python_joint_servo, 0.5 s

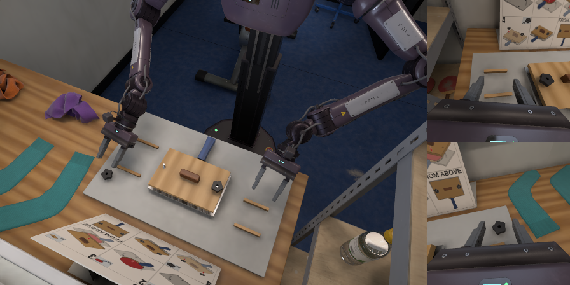R joints 13 41 -40 83 10 -32 -125, 630 -313 89, 83 -12 -55, -15 -99 0, 56. L joints 41 62 -88 108 14 -37 -106, 534 212 127, 79 -13 -59, -16 -99 0, 60. Torso joints 891. Base. Camera 902 170 910, -50 -19 -84, -40 92 3
right.servo_j([0.235, 0.715, -0.702, 1.453, 0.172, -0.564, -2.183])
right.gripper.move(0.056)
left.servo_j([0.710, 1.090, -1.539, 1.891, 0.242, -0.650, -1.855])
left.gripper.move(0.060)
torso.move(0.891)
base.move(0.000, 0.000, 0.000)

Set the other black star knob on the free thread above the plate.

right.servo_j([0.255, 0.692, -0.713, 1.404, 0.173, -0.541, -2.188])
